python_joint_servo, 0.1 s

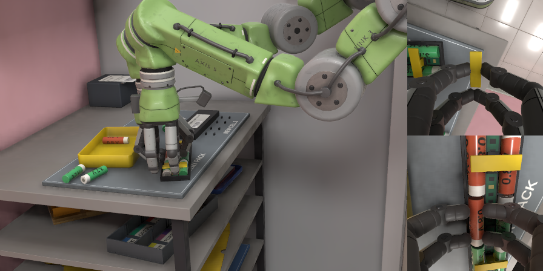R joints -27 -4 55 45 50 -132 -118, 446 -2 16, -14 -3 -99, -96 -23 15, 12, tips 19 -13 128, 18 15 130, -18 15 130, -18 -12 128. L joints -10 -26 53 85 120 148 53, 408 142 62, 0 0 -100, -23 97 0, 6, tips 19 11 145, 18 -10 146, -18 -5 145, -18 3 145. Torso joints 786. Base. Camera 117 1002 425, 23 -92 -32, -97 -23 -5
right.servo_j([-0.469, -0.064, 0.959, 0.786, 0.875, -2.297, -2.058])
right.gripper.move(0.012)
right.move_thumb(0.019, -0.013, 0.128)
right.move_index(0.018, 0.015, 0.130)
right.move_middle(-0.018, 0.015, 0.130)
right.move_ring(-0.018, -0.012, 0.128)
left.servo_j([-0.170, -0.449, 0.930, 1.489, 2.087, 2.587, 0.917])
left.gripper.move(0.006)
left.move_thumb(0.019, 0.011, 0.145)
left.move_index(0.018, -0.010, 0.146)
left.move_middle(-0.018, -0.005, 0.145)
left.move_ring(-0.018, 0.003, 0.145)
torso.move(0.786)
base.move(0.000, 0.000, 0.000)

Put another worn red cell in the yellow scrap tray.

right.servo_j([-0.469, -0.096, 0.950, 0.832, 0.845, -2.255, -2.087])
right.gripper.move(0.000)
right.move_thumb(0.019, -0.010, 0.128)
right.move_index(0.018, 0.006, 0.126)
right.move_middle(-0.018, 0.005, 0.126)
right.move_ring(-0.018, -0.006, 0.126)
left.servo_j([-0.170, -0.447, 0.932, 1.485, 2.086, 2.589, 0.915])
left.gripper.move(0.000)
left.move_thumb(0.018, -0.026, 0.119)
left.move_index(0.017, 0.041, 0.100)
left.move_middle(-0.018, 0.043, 0.099)
left.move_ring(-0.018, -0.045, 0.098)
